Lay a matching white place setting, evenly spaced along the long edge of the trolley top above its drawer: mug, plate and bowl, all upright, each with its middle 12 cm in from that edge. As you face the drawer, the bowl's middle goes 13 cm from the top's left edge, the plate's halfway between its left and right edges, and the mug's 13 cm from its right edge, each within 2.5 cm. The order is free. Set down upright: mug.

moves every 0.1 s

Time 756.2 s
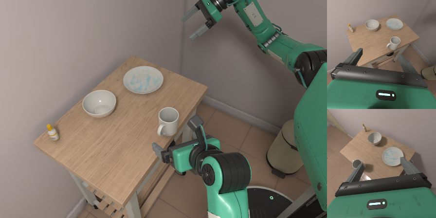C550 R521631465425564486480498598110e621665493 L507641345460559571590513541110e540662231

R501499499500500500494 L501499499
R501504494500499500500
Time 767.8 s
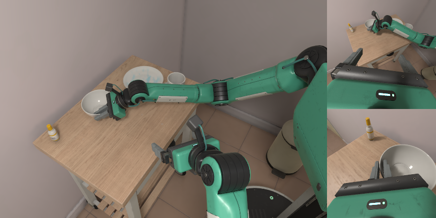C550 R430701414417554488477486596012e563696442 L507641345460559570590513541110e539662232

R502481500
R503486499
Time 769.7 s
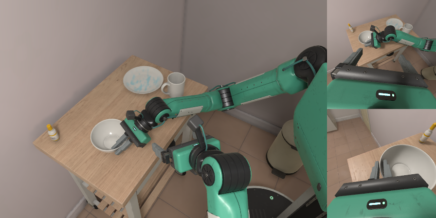C550 R456696368429554455439485578012e569702439 L507641345460559571590513541110e539662231

R522506465501491501500
R515512477501494501500
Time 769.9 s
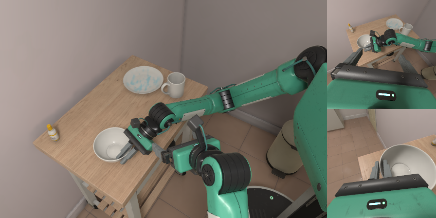C550 R461697360432554450434485573012e569703437 L507641345460559571590513541110e539662232

R508514489
R503512497499499500522
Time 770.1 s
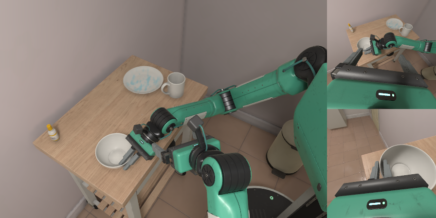C550 R463701357434554448432485572012e570704436 L507641345460559571590513541110e539662232

R501506500
R501503501
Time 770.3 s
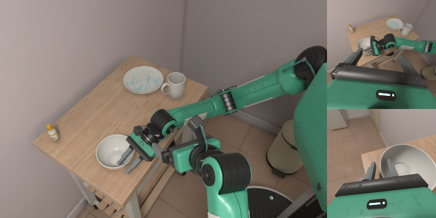C550 R463702357434554448432486572034e571704436 L507641345460559571590513541110e539662232

hold
hold
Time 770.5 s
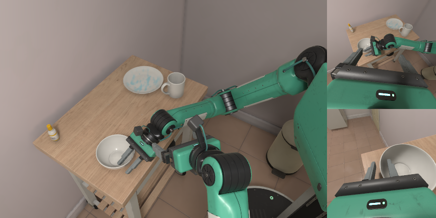C550 R463703357434554448432486571034e571704436 L507641345460559571590513541110e539662231

hold
R504488503
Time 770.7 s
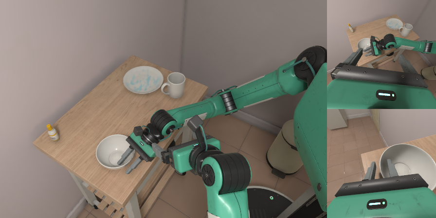C550 R463703357434554448432486571034e571704436 L507641345460559571590513541110e540662231

R508476506500501500485e497498502
R511464510499502500500
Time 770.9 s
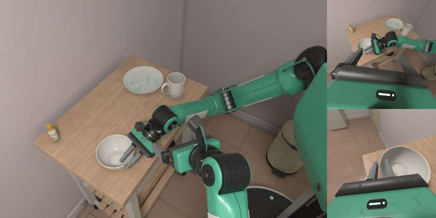C550 R465696359434554448432486572019e571704437 L507641345460559571590513541110e539662231

R512459514496504498500
R511458519492507496500
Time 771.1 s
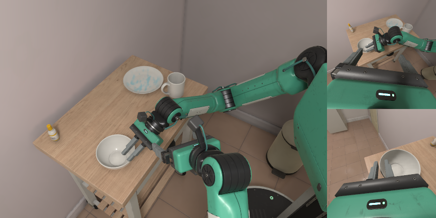C550 R467690361433553449434488574019e570703439 L507641345460559571590513541110e539662232

R510463523488510495500
R509469527486512494500
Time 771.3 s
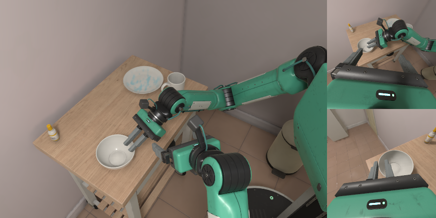C550 R469682366431552449439497579019e571703440 L507641345460559571590513541110e539662232

R510473530486513494500
R511479533486513494500
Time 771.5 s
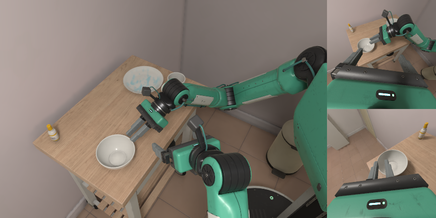C550 R471675374428549451449510585019e573703441 L507641345460559571590513541110e539662232

R512484536486513494500
R512490538486513494500
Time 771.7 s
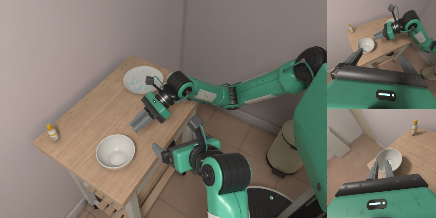C550 R473673380426548452455519587019e576704443 L507641345460559571590513541110e539662232

R513494539486513494500e522509503
R513497539486513494500
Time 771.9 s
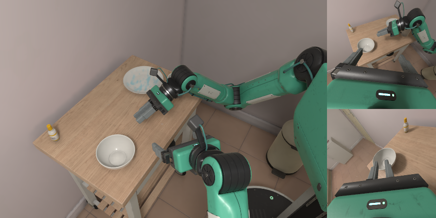C550 R476672390424546455467533589019e581706444 L507641345460559571590513541110e539662232

R513498539486513494500
R513498539486513494500
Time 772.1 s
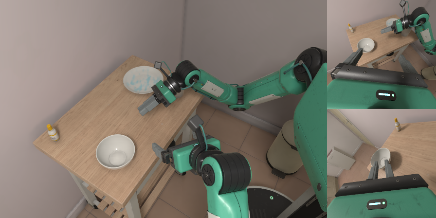C550 R479671399421545457477543587019e587708445 L507641345460559571590513541110e539662232

R513499539486512494500
R513499539487512494500
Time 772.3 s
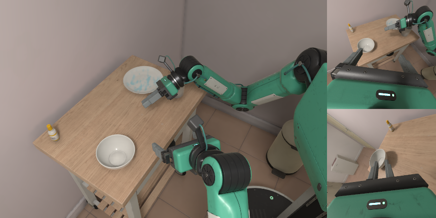C550 R481671407420544459486553584019e591709446 L507641345460559571590513541110e539662232

R513499539487513494500
R513499539486513494500
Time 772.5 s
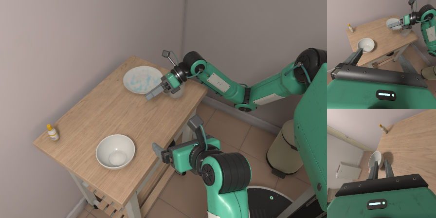C550 R484671415418544463497561579019e596710446 L507641345460559571590513541110e539662232

R513499539486513494500e513506496
R513499539486513494500e511505496
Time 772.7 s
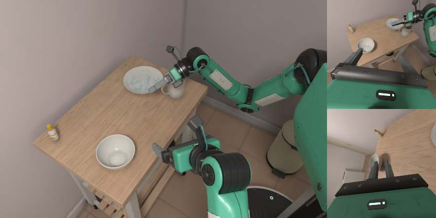C550 R486671422417543465504567574019e599712446 L507641345460559571590513541110e539662232

R513499539486513493500e510503497
R513499540486513494500e508502499
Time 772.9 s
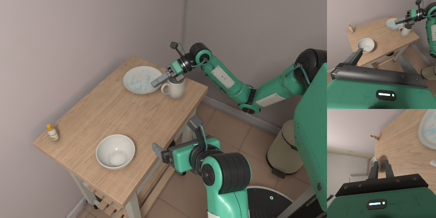C550 R489671430416544468514574565019e601713445 L507641345460559571590513541110e539662232

R514500539487512494500e507502499
R514500539487512494500
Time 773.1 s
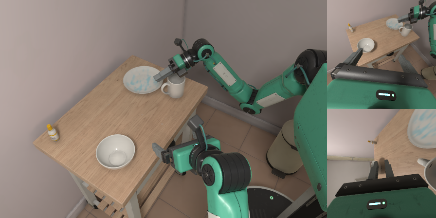C550 R492672441415545472525581553019e603713445 L507641345460559570590513541110e539662232

R513499539486513494500
R513499540486513493500
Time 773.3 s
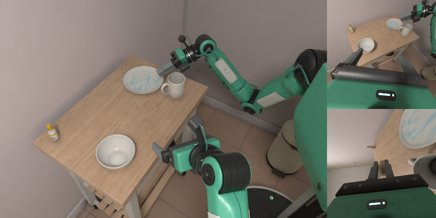C550 R495672449415546475533585542019e605713445 L507641345460559570590513541110e539662232

R513500539487513493500
R514502539487513494500
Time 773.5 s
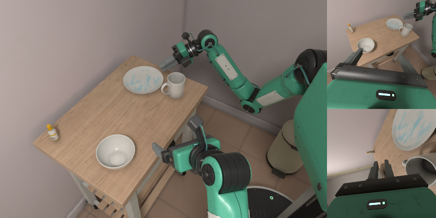C550 R497672455415547478539586533019e605713446 L507641345460559570590513541110e539662232

R514506539487513494500
R514514538489511495500e504502498
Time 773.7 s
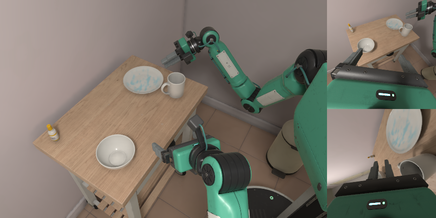C550 R500674466415549482546587518019e606713447 L507641345460559570590513541110e539662232

R513524537491508496500
R512536532
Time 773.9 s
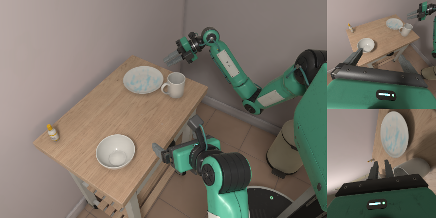C550 R502678472415550483549587511019e608714446 L507641345460559570590513541110e539662232

R510544527
R509547521
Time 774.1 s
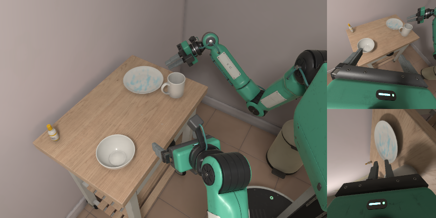C550 R504687478415550482549586510019e612715444 L507641345460559570590513541110e539662232

R507544518e513506487
R505533512
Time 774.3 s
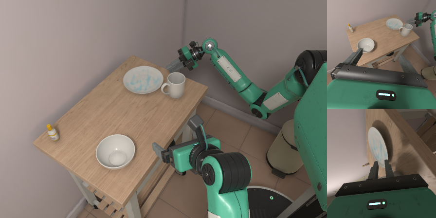C550 R506697482415550483549586510019e616716441 L507641345460559570590513541110e539662232

R504520507
R503509503
